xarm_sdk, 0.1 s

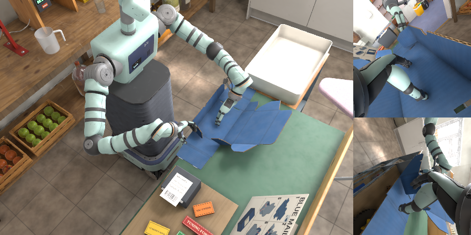R 512 -172 52, 46 14 -88, -3 99 14, 57, tips 13 4 104, 18 74 106, 4 73 105. L 566 22 14, -9 -3 -100, -2 100 -3, 81, tips 13 7 103, 17 -89 104, 4 -90 105. Base. Camera 927 -723 1175, -38 43 -82, 81 59 -6
right.set_servo_cartesian([511.8, -172.5, 51.5, 170.8, 27.1, 177.4])
right.set_gripper_position(600)
right.move_thumb(12.5, 4.0, 104.1)
right.move_index(17.6, 74.0, 105.6)
right.move_middle(4.3, 72.9, 105.3)
left.set_servo_cartesian([566.2, 22.0, 13.8, -178.2, -5.2, -179.1])
left.set_gripper_position(850)
left.move_thumb(12.8, 7.0, 103.0)
left.move_index(17.5, -88.9, 104.3)
left.move_middle(3.6, -89.5, 105.1)
base.move(0.0, 0.0, 0.0)

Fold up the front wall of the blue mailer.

right.set_servo_cartesian([515.4, -134.9, 52.6, 171.1, 25.3, 177.6])
right.set_gripper_position(609)
right.move_thumb(12.0, 3.5, 104.1)
right.move_middle(3.5, 73.8, 105.4)
left.set_servo_cartesian([565.3, 22.6, 2.2, -180.1, -6.0, -179.2])
left.set_gripper_position(725)
left.move_thumb(12.4, 4.8, 103.6)
left.move_index(17.6, -89.1, 103.9)
left.move_middle(4.5, -84.0, 107.4)
base.move(-0.1, 0.0, 0.0)
